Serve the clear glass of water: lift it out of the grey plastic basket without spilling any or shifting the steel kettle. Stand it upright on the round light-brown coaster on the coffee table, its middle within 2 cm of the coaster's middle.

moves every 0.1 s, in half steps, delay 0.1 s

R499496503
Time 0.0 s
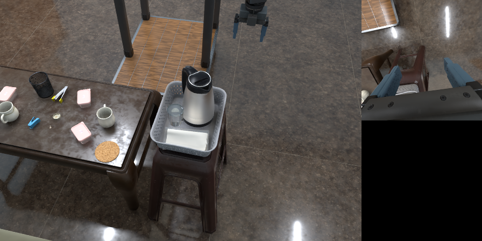C553 R567692496499600500598500478094e541636582

Re488514495
Re467536487
R498496501e453550477
Re447550473
Re449546472
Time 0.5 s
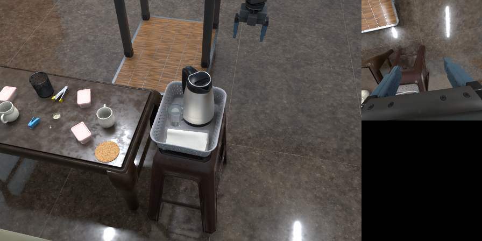C553 R567692496499600500598501478094e535642580

R498498501e450542470
Re452538467
Re454532468
R499496503e456528468
Re458526467
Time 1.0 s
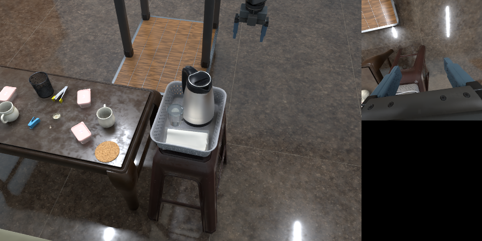C553 R567692496499600500598501478094e523653572

R498496501e460522467
Re463518470
Re465516469
Re468514470
R498496501e470512472
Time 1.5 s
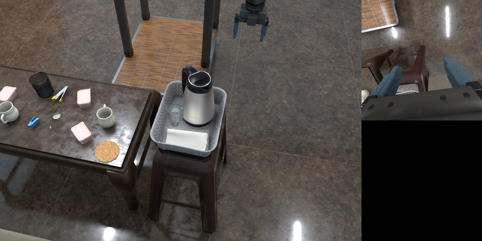C553 R567692496499600500598501478094e513658563

Re472508471
Re472508471
R498496501498500501500e474506472
Re475506474
Re477504474
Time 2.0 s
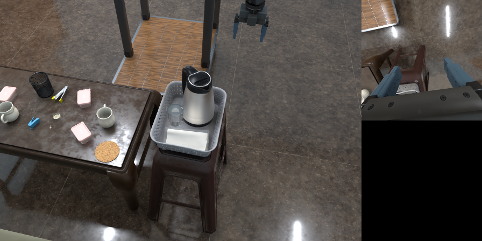C553 R567692496499600499598501478094e506660555

Re477504474
Re477502474
R498496501e479502475
Re479500475
Re479500475
